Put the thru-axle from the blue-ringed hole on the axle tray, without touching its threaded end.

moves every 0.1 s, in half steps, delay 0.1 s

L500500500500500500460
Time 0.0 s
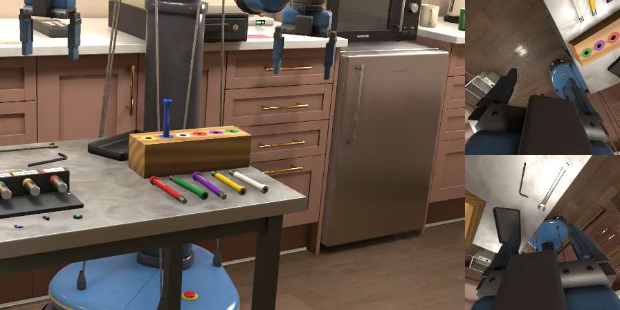C517 R409572652500600500403500525094e403531729 L540572644500600500403500525094e515538716

L488502499494500502460
L470508496488500503460
L452516493480500505500
L435518488470500506500
L425520488465500508470
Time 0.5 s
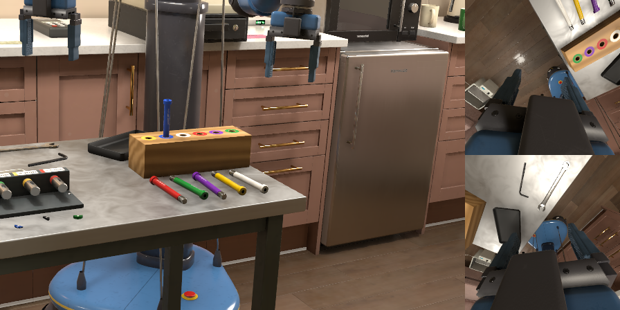C517 R409572652500600500403500525094e403531729 L532575643497599488403500525071e512540721

L425522488465500510500
L425522488463500510500
L425520488463500510500
L425520488465500510500
L425520488465500508500
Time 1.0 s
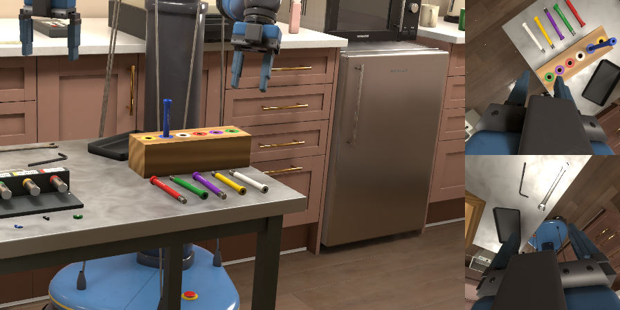C517 R409572652500600500403500525094e403531729 L511580640489589456403500525049e505545741

L425520488463500508500
L425518488463502510500
L426518490465502510500
L426518490465500508500
L430516490465500508500
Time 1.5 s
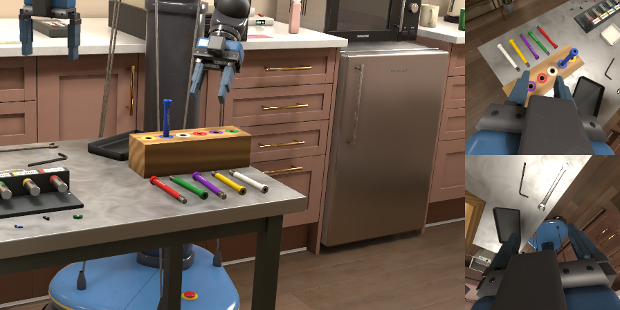C517 R409572652500600500403500525094e403531729 L490586637482569430403500525049e503546757

L438514492469500508500
L452510495478500507500
L466506496484500505500
L480504497490500501500
L492504500496502500500
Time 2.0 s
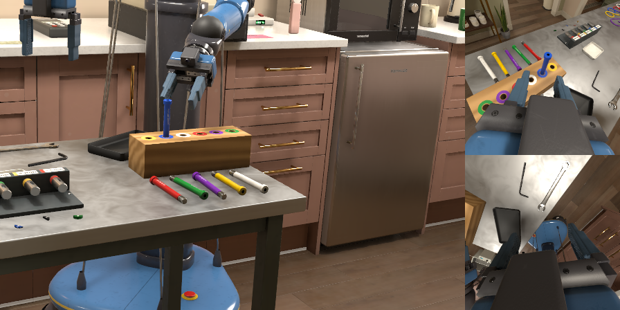C517 R409572652500600500403500525094e403531729 L476589635479551417403500525049e505545762

L498500500
hold
hold
L498504492
L495510482
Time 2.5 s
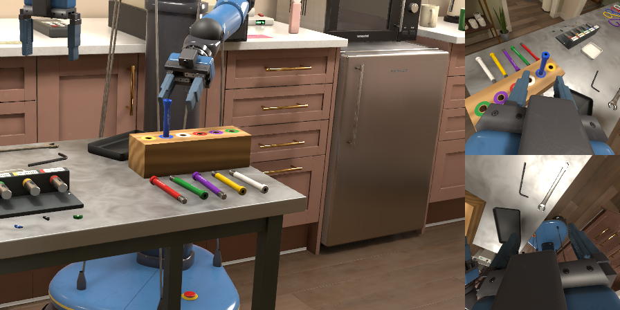C517 R409572652500600500403500525094e403531729 L476589635478550416403500526049e505545762

L492516469
L490522461
L490522461
L492518469500500500460
L495512480500500500460
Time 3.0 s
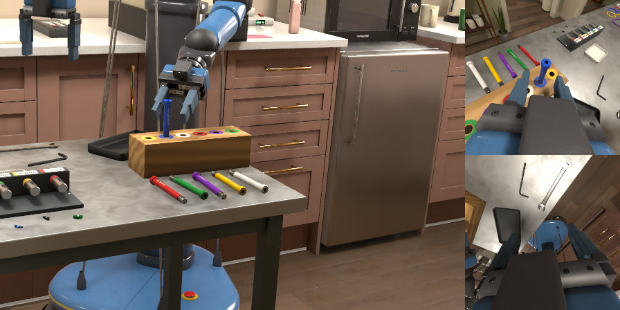C517 R409572652500600500403500525094e403531729 L473594626478550416403500526049e503546752

R500498502 L499506490500500500460
L500502496
hold
L500500500500500500467
hold
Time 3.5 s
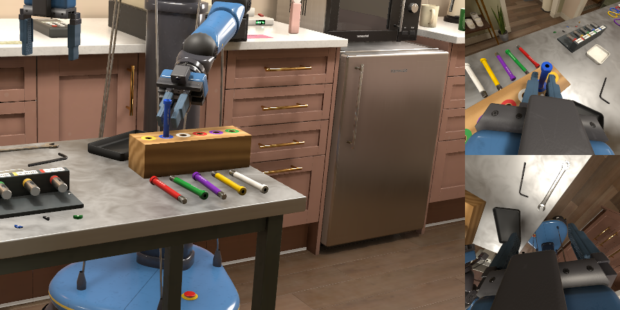C517 R409572652500600500403500525094e403531729 L473596624478550416403500526012e502546748

hold
hold
hold
hold
L500494502
L500488500
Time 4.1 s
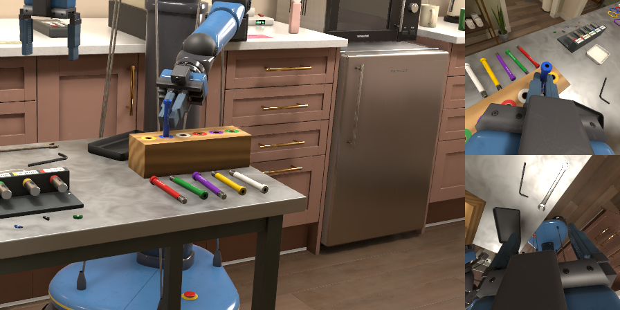C517 R409572652500600500403500525094e403531729 L473596624478550416403500526011e502546748

L498478500
L500468500
L500460502
L500454500
L500454500
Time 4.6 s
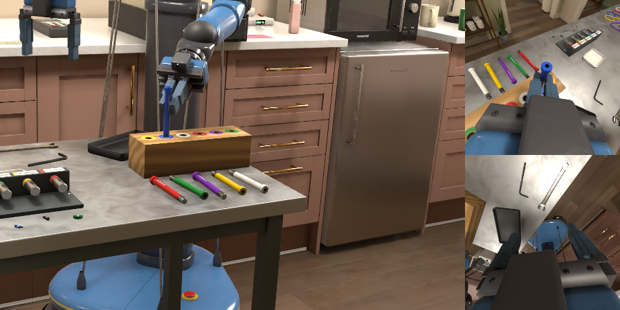C517 R409572652500600500403500525094e403531729 L473588624478550416403500526011e502546750

L500454500
L500462500
L500474500
L500488500
hold
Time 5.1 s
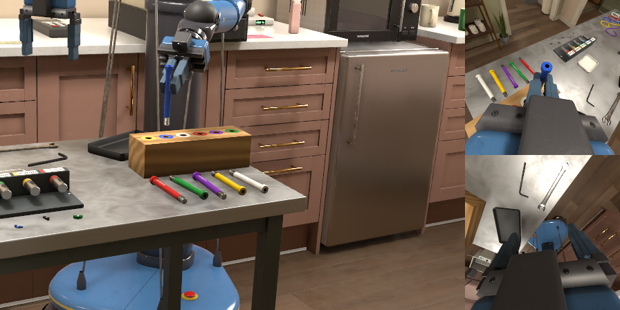C517 R409572652500600500403500525094e403531729 L473578624478550416403500526011e503546751

hold
L498498504502494506500
L496496508505486512500
L493496512509480517500
L493496514511476521500
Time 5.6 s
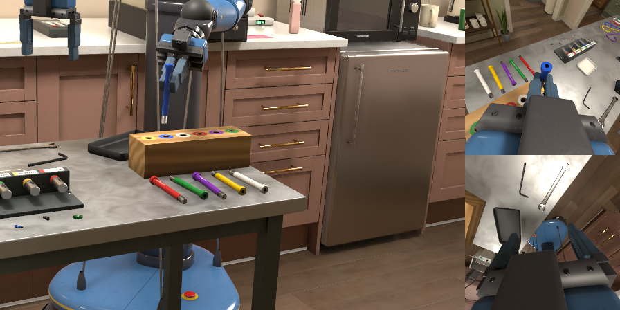C517 R409572652500600500403500525094e403531729 L472578625481551416402493518011e503546751

L493496514513476523500
L493496514513476523500
L493496514511474523500
L493498514513474523500
L493500514513474523500
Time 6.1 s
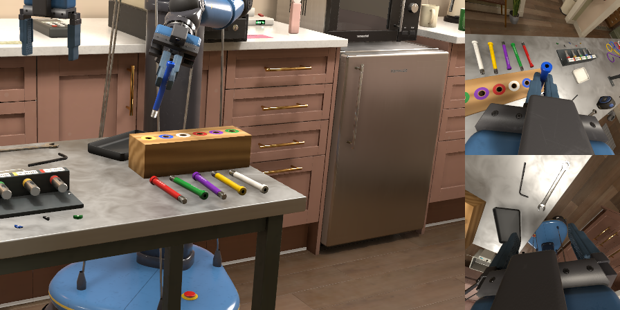C517 R409572652500600500403500525094e403531729 L470577629489558419404472492011e503546752

L493500514511474523500
L493502516511474523500
L493502516513476523500
L493502516513476523500
L493502516513474523500
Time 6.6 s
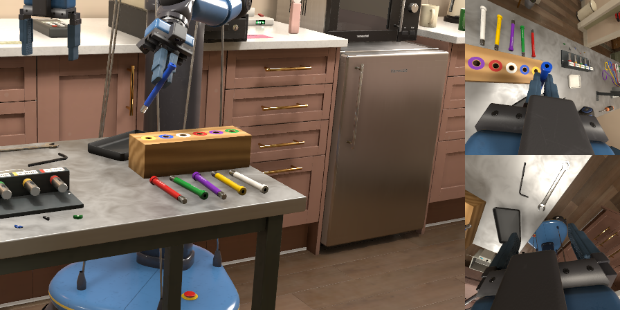C517 R409572652500600500403500525094e403531729 L468578633495566425418454466011e502546750

L491504516513474523500
L491506516513474523500
L493506516511474523500
L493506516511476523500
L491508516513476523500
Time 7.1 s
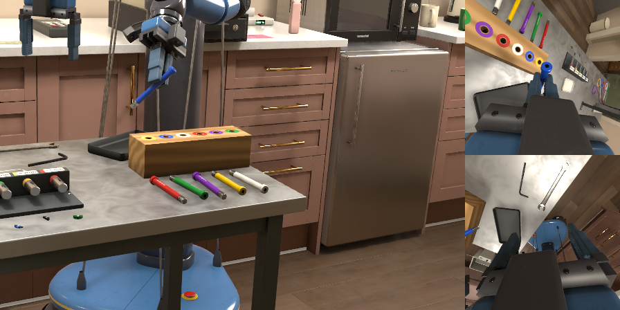C517 R409572652500600500403500525094e403531729 L466580637497574432441444441011e501546749

L491510516513474523500
L491512518513474523500
L491512518513476523500
L491512518513476523500
L491514518513474523500
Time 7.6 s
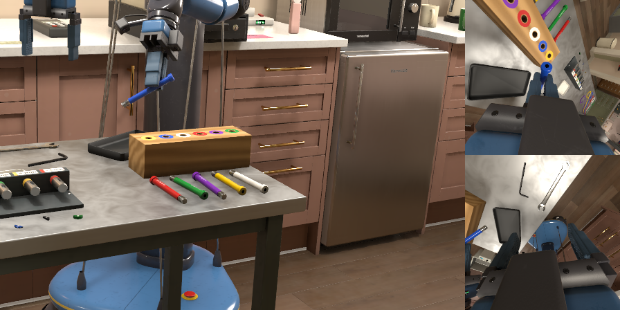C517 R409572652500600500403500525094e403531729 L464583641496581442471443423011e501546747

L491516518513474523500
L491516516511474523500
L491516516511474523500
L491518518513476523500
L491520518513476523500
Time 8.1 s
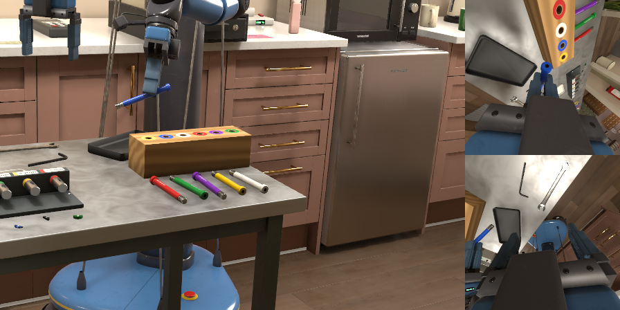C517 R409572652500600500403500525094e403531729 L461588646491586450504450413011e501546747

L489522517513474523500
L489522517511474523500
L489524517511476523500
L489526519513476523500
L491528520513474523500
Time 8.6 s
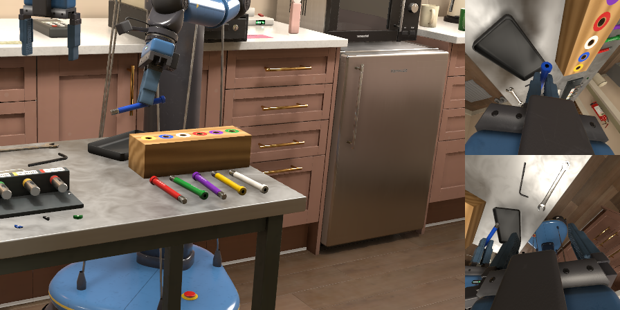C517 R409572652500600500403500525094e403531729 L458595651483589458534465413011e501546748

L491528518511474523500
L489530517511476523500
L487532517513476523500
L489532517513474521500
L489530515511476521500
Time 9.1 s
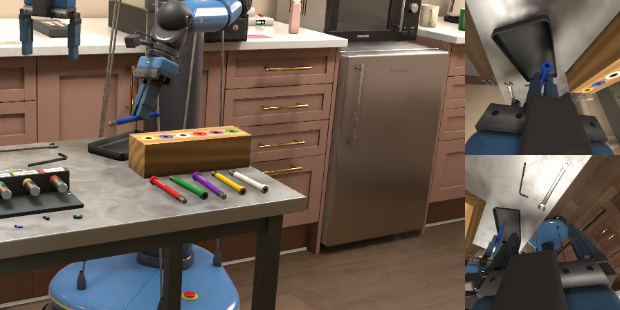C517 R409572652500600500403500525094e403531729 L455604656473589463561486422011e502546751

L491528514509482519500
L493520510507486512500
L496512508504490508500
L498506504502494504500
hold
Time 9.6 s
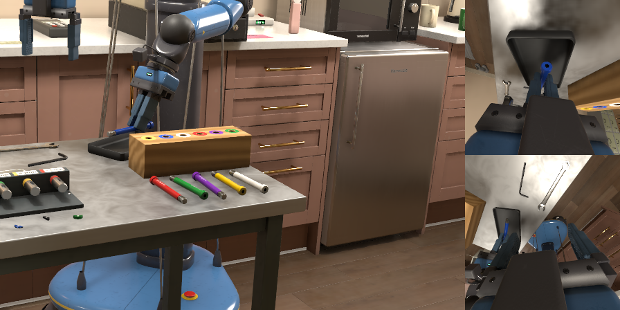C517 R409572652500600500403500525094e403531729 L454610659467588465573500431011e503546752

hold
hold
L500512500
L500526502
L500530502
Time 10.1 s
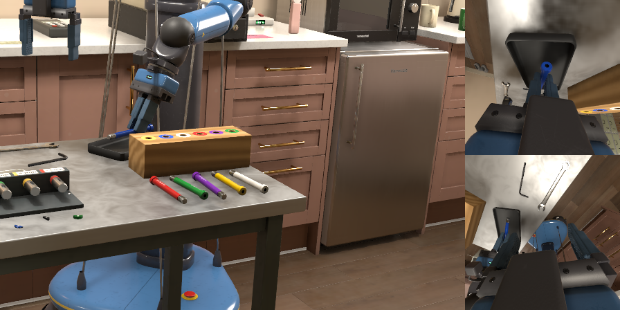C517 R409572652500600500403500525094e403531729 L454612659467588465573500432011e503546752

L500526502
L500518502
L500512500
hold
hold
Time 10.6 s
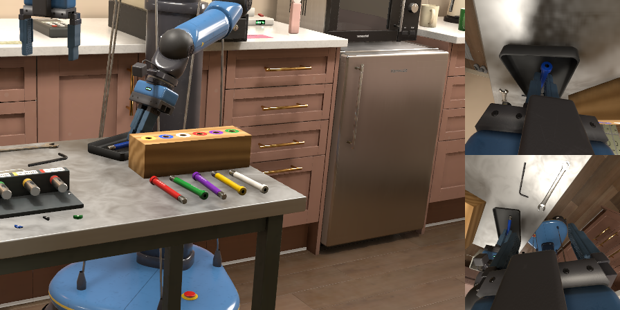C517 R409572652500600500403500525094e403531729 L453618659467588465573500431011e502546751

hold
L502500502500500500521
hold
hold
hold
hold
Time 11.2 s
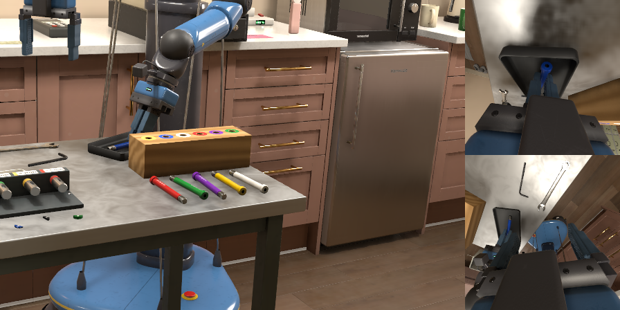C517 R409572652500600500403500525094e403531729 L454618659467588465573500431011e502546751

hold
hold
hold
L500490502
L502474504
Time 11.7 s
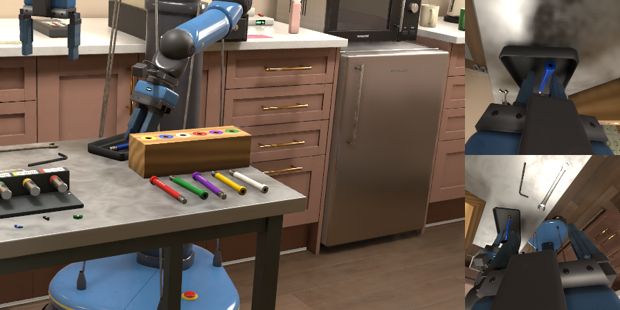C517 R409572652500600500403500525094e403531729 L454618659467588465573500432032e502546751

L506450506500500500533
L510422509
L511406511500500500540
L511400513500500500540
L507410510500500500540
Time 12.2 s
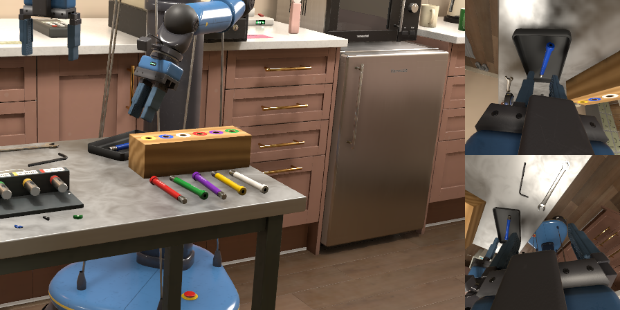C517 R409572652500600500403500525094e403531729 L456601661467588465573500432037e504546756

L506434508500500500540
L504460504502500500528
L502484502
hold
hold
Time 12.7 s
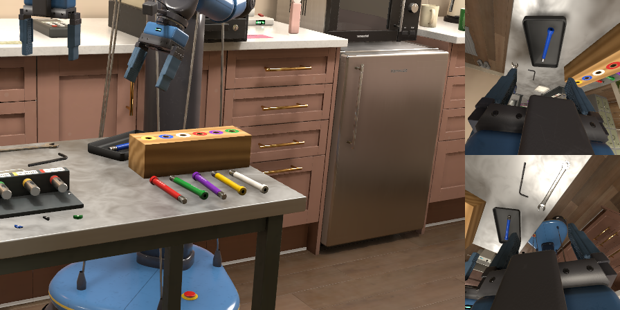C517 R409572652500600500403500525094e403531729 L457586663468588465573500432094e505546757

hold
hold
hold
hold
hold
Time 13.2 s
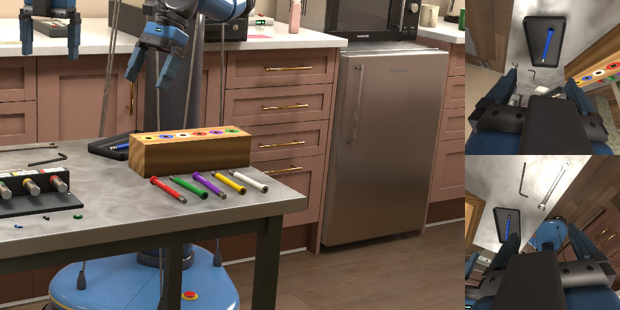C517 R409572652500600500403500525094e403531729 L457586663467588466573500432094e505546757

hold
hold
hold
hold
hold
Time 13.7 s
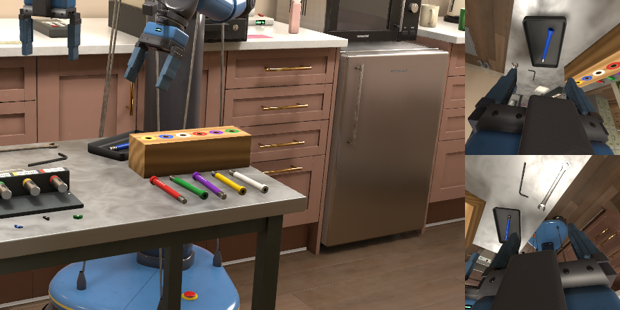C517 R409572652500600500403500525094e403531729 L457586663467588466573500432094e505546757

done
